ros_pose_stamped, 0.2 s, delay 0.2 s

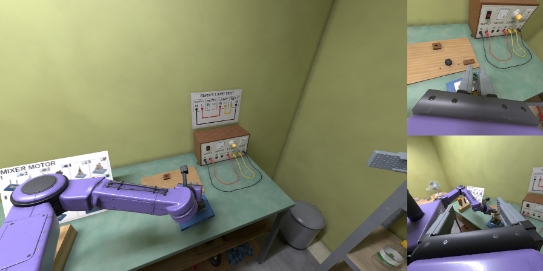R 322 -211 1365, 20 98 -7, 98 -20 1, 94. L 538 155 1020, 81 9 -58, 11 -99 0, 16. Base. Camera 139 19 1512, 85 19 -50, 22 -98 0
right_pose: {position: {x: 0.3217, y: -0.2113, z: 1.3645}, orientation: {x: -0.566, y: -0.463, z: -0.531, w: 0.428}}
right_gripper: {position: 0.0940}
left_pose: {position: {x: 0.5382, y: 0.1547, z: 1.0196}, orientation: {x: -0.888, y: -0.050, z: -0.457, w: 0.027}}
left_gripper: {position: 0.0156}
base: {forward: 0.0000, left: 0.0000, turn_left: 0.000}

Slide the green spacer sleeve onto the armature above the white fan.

right_pose: {position: {x: 0.3217, y: -0.2109, z: 1.3646}, orientation: {x: -0.566, y: -0.463, z: -0.531, w: 0.428}}
left_pose: {position: {x: 0.5389, y: 0.1560, z: 1.0080}, orientation: {x: -0.888, y: -0.050, z: -0.457, w: 0.027}}
left_gripper: {position: 0.0003}
